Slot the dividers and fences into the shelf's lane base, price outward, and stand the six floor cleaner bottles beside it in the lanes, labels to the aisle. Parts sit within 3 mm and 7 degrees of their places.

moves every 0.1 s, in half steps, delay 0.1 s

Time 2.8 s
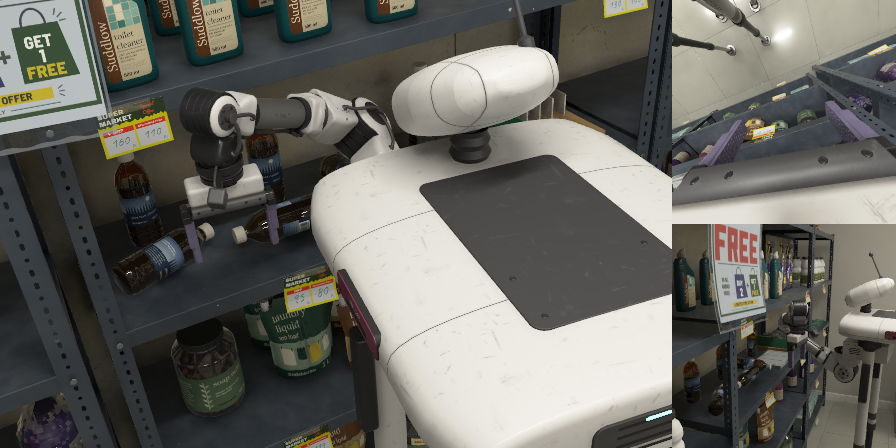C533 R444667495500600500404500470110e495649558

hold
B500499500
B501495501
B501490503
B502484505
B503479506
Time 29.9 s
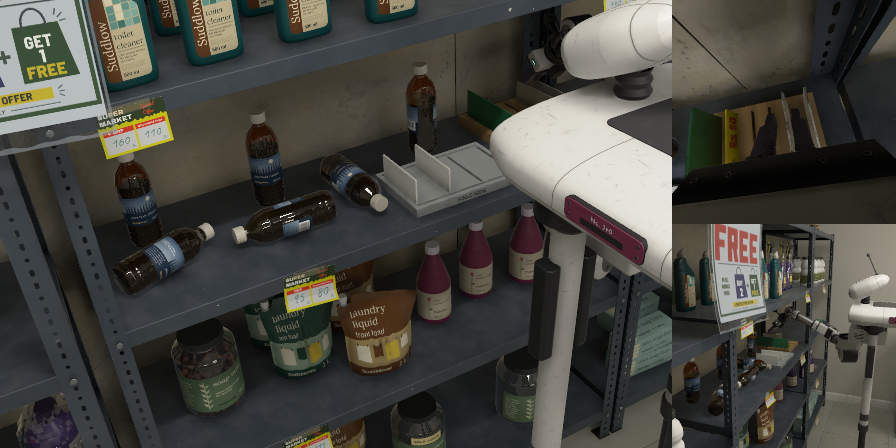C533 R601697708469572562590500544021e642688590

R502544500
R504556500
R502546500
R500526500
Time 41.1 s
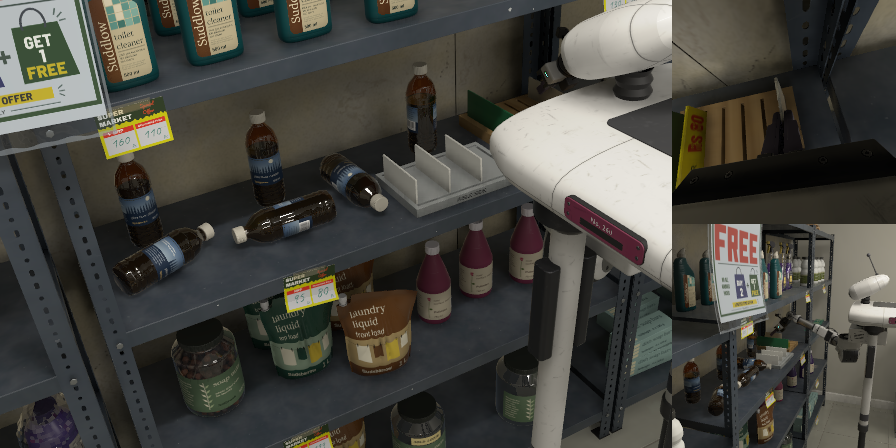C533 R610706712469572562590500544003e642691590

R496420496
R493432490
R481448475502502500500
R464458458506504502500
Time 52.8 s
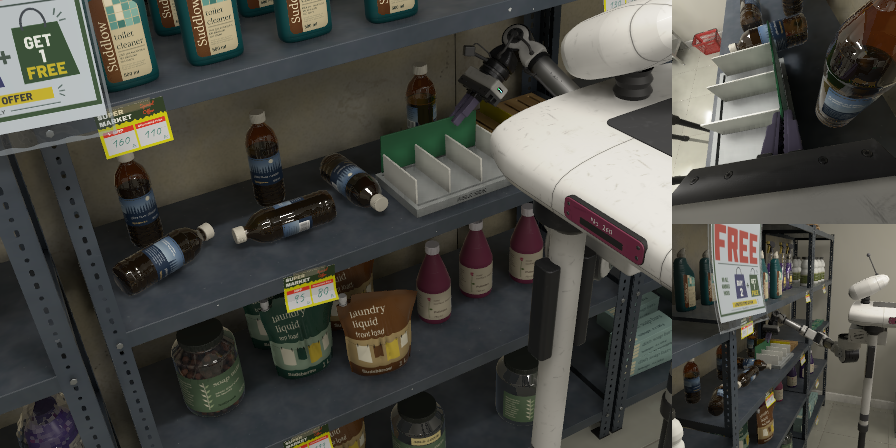C533 R547699655431565467456500590003e625696601

R502508500
R504504502
R502502502500500498500
R500506500
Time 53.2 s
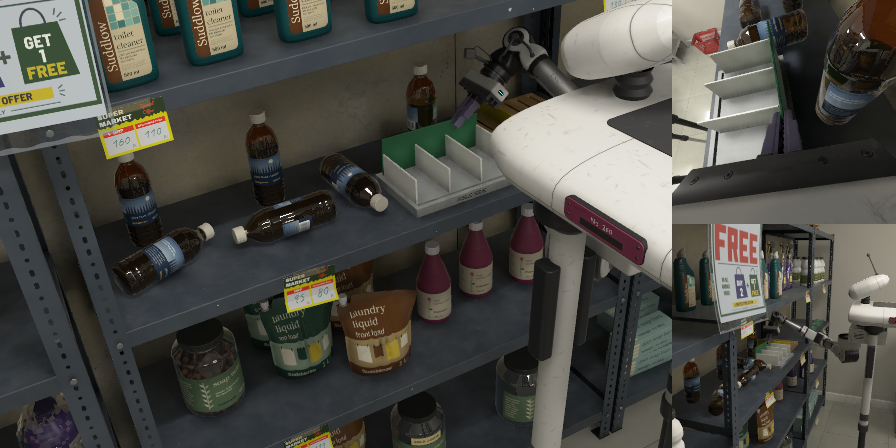C533 R547700655432565467456500590003e625697601

R498510500502500496500
R500512500
R500512498
R500512498500500498500
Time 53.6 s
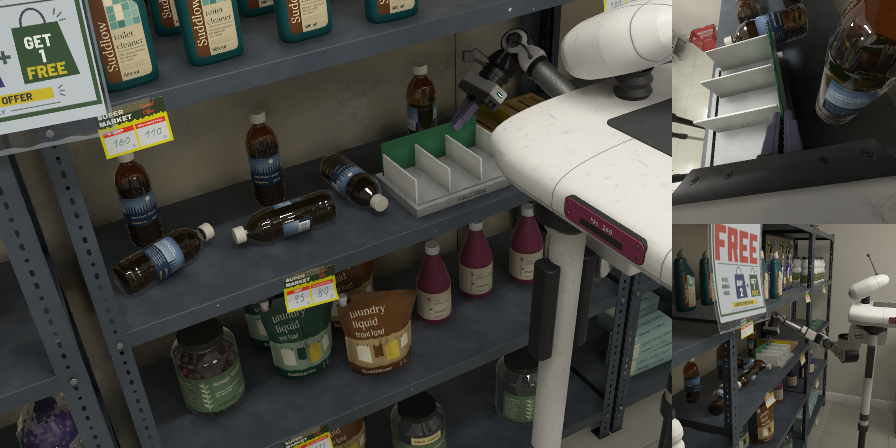C533 R547702655433566467456500590003e626697600

R500512500
hold
hold
R500500500
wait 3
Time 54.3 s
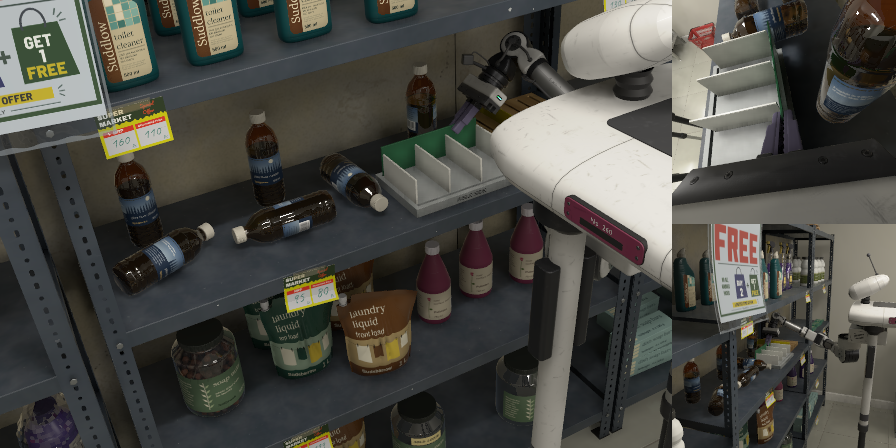C533 R547703655433567467456500590003e626698600

R500500500500500500518
hold
hold
hold
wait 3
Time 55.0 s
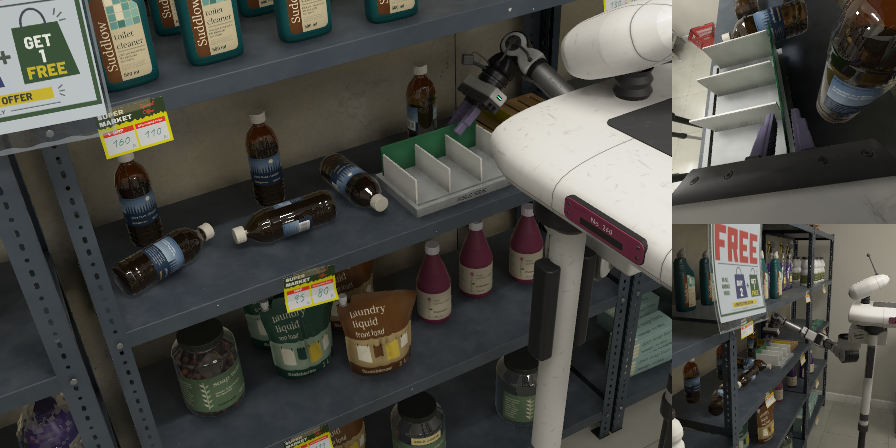C533 R547703655433567467456500590021e626698600

hold
R500470500
R500442500
R504436506502506496500
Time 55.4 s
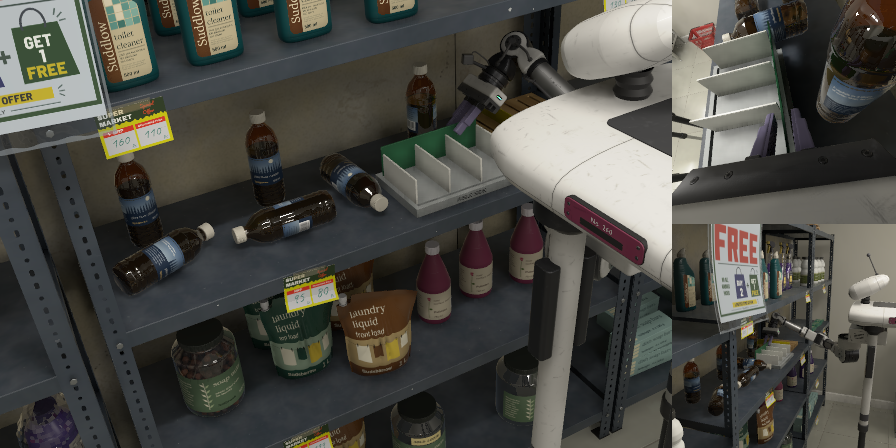C533 R547700655433567467456500590021e625694601

R507456514502514494500
R514478531505528490500
R522496543505540484500
R529506554505550478500
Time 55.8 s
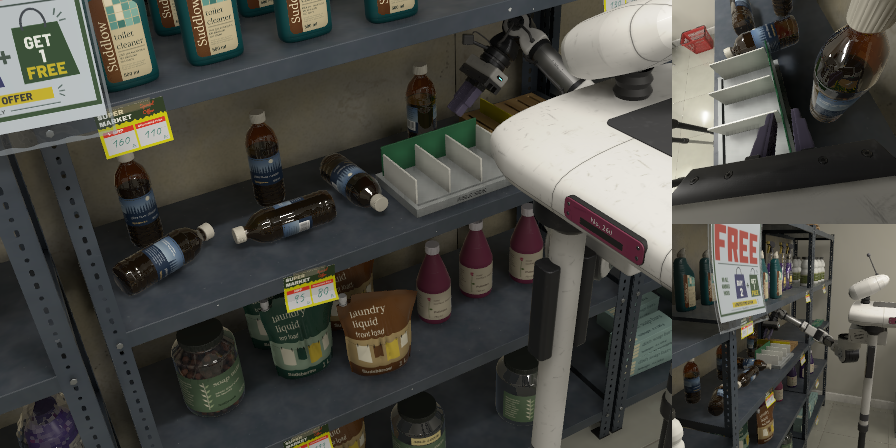C533 R549692660433571478469500595021e627688600

R533512558503556476500
R537516562501560476500
R537516560499560476500
R539514558497560474500
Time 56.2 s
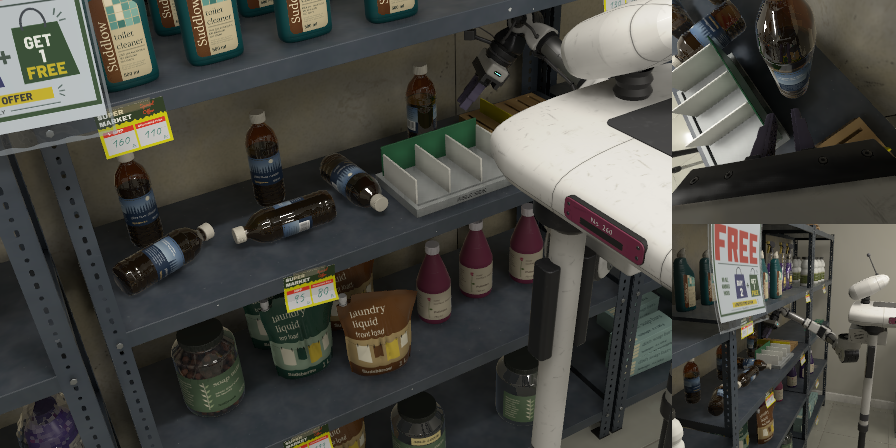C533 R556695671442582504508501600021e631682597

R539514556495560474500
R539516556491560475500
R539516554489558477500
R539516554487558479500
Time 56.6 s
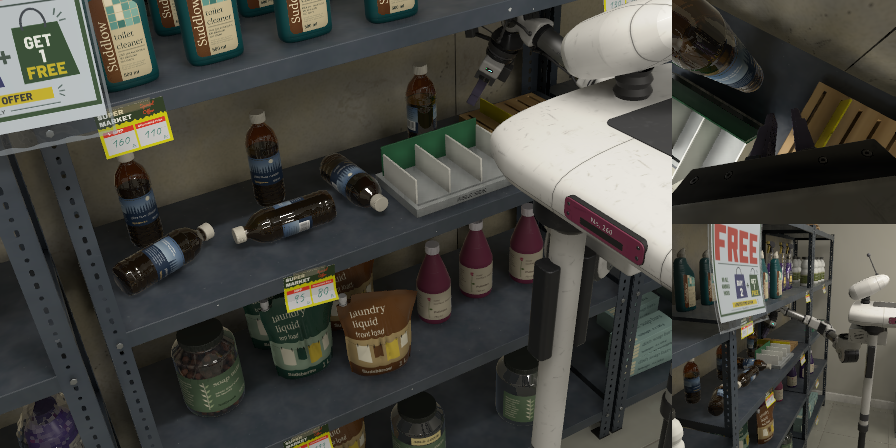C533 R563698683463591520548500588021e627673598

R539516552485560481500
R537520548483560483500
R534522544483556485500
R526520533485544487500
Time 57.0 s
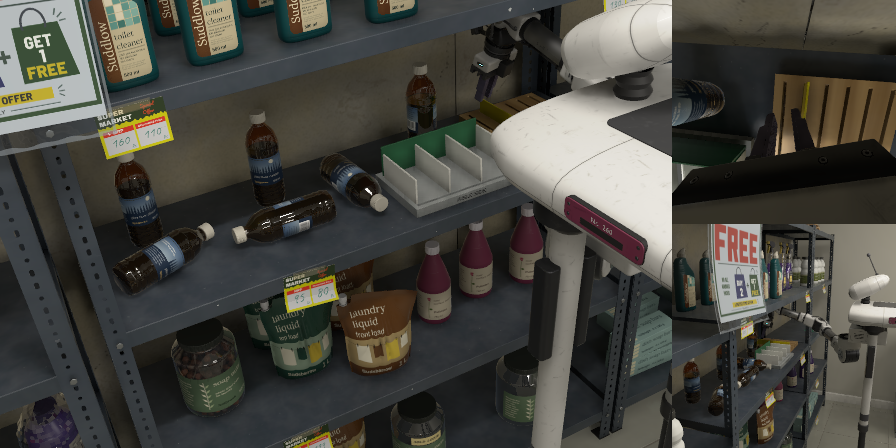C533 R571701693484597521579500561021e614669602

R519518523486532491500
R511512513492516496500
R504506504498506498500
hold
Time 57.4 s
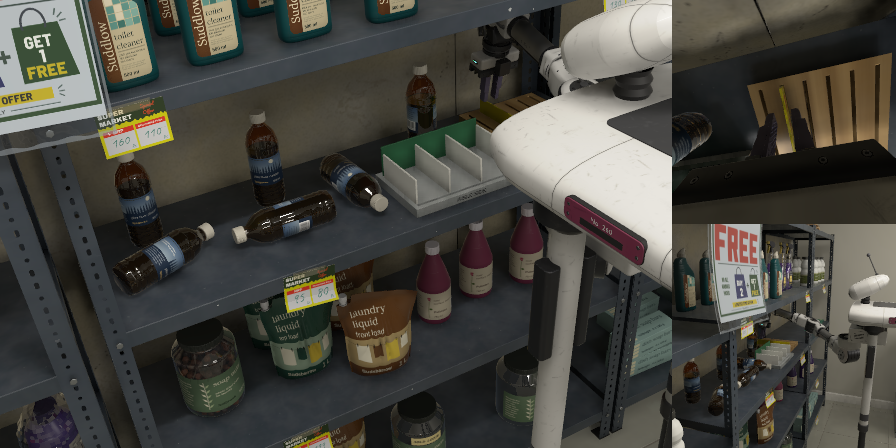C533 R575704698492599515590500545021e605669605

R500498500
hold
hold
hold
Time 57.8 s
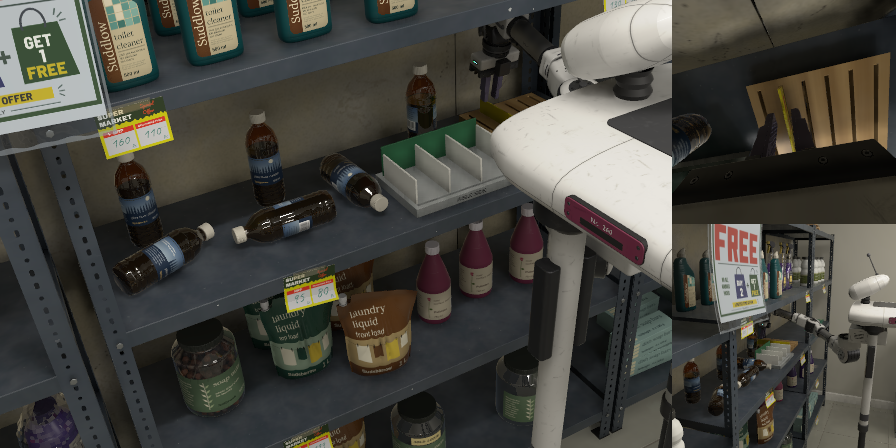C533 R575704698493598516590499544021e605669605

R500524502
R500546504
R500556504
R500546502
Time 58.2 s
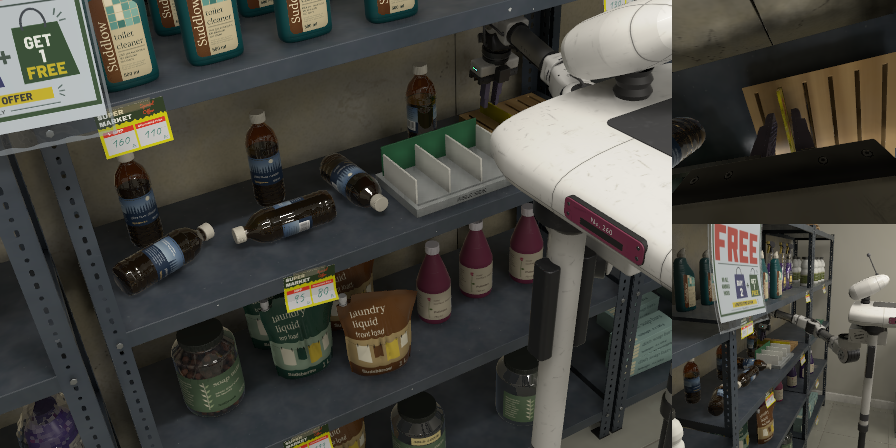C533 R575711698493598516590500544021e607672605

R500526500
hold
hold
R500500500500500500479
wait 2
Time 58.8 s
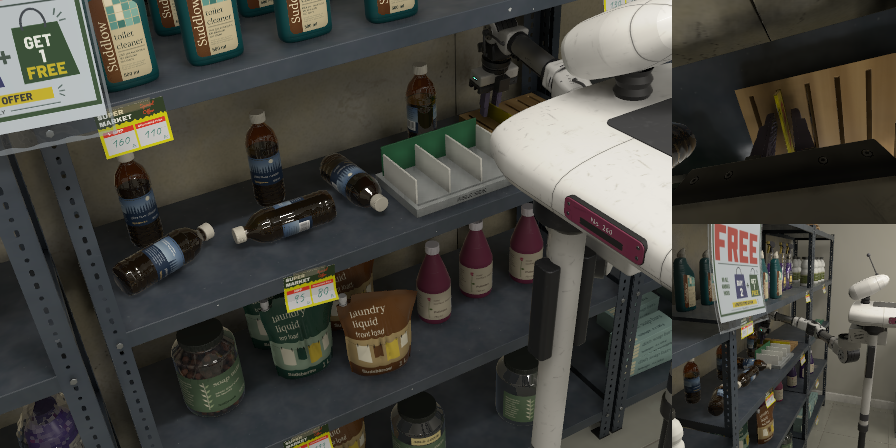C533 R575715698493598516590500544021e608674605

hold
hold
hold
hold
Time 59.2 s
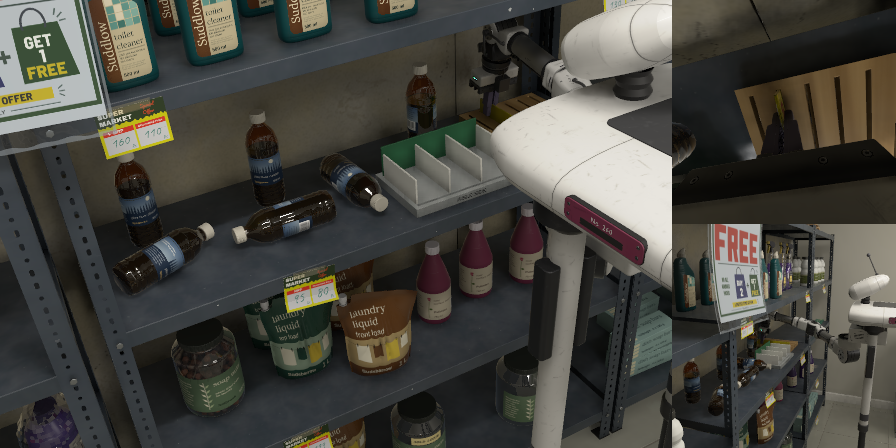C533 R575715698493598516590500544003e608674605

hold
R500468500
R500440498
R503430490500502500500
R505446478500508500500
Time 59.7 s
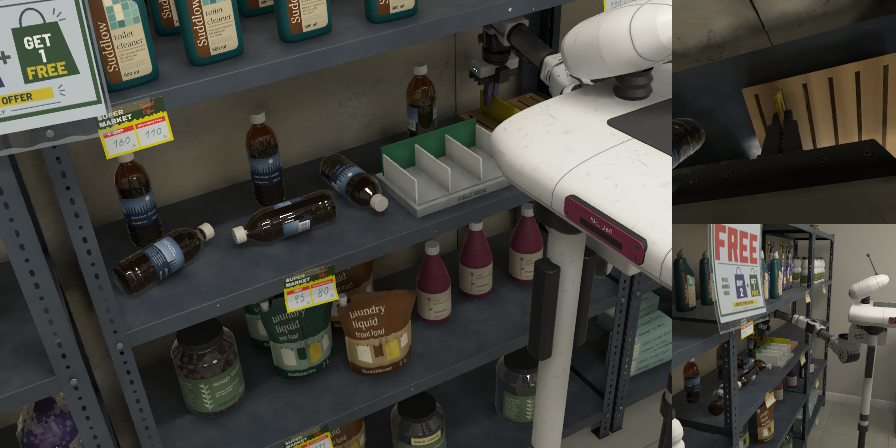C533 R575706698493598516590500544003e606669605

R514464457500516498500
R522474433500526498500
R529484405500536498500
R532490388498542498500
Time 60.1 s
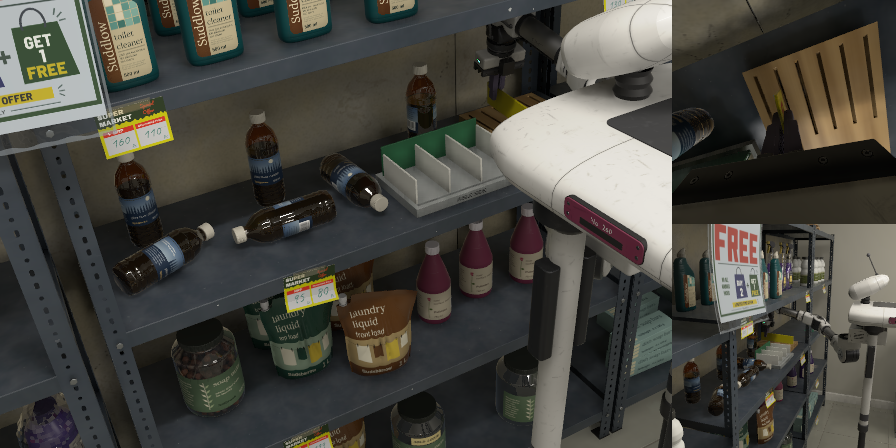C533 R579700685497598518596498528003e622665597

R535494380498546498500
R533496380496548500500
R529496379496550500500
R525496379496550500500
